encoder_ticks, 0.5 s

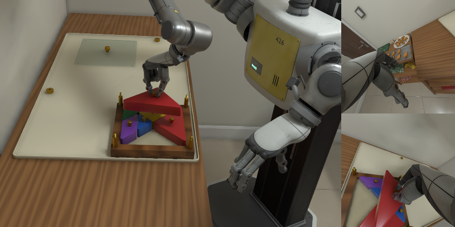R joints 114 40 -96 113 -91 96 -32, 489 -71 151, 3 3 -100, 58 -82 -1, 1, tips 16 38 134, 17 62 136, 7 48 68, -11 46 60. L joints 50 121 -44 141 84 -49 53, 472 423 234, 0 0 -100, -100 0 0, 104, tips 9 10 133, 25 -112 135, 6 -113 135, -11 -113 131. Torso joints 628. Base. Camera 943 894 810, -39 -72 -57, -90 43 6
3340,2500,954,3339,1010,3143,1681,1,16,38,134,17,62,136,7,48,68,-11,46,60,2612,3425,1548,3653,3003,1485,2652,104,9,10,133,25,-112,135,6,-113,135,-11,-113,131,628,0,0,2048

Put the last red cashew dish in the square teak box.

3320,2404,964,3252,933,3092,1592,0,16,51,130,19,50,131,7,48,68,-11,47,60,2613,3425,1549,3654,3004,1485,2653,104,9,10,133,25,-112,135,6,-113,135,-11,-113,131,628,0,0,2048
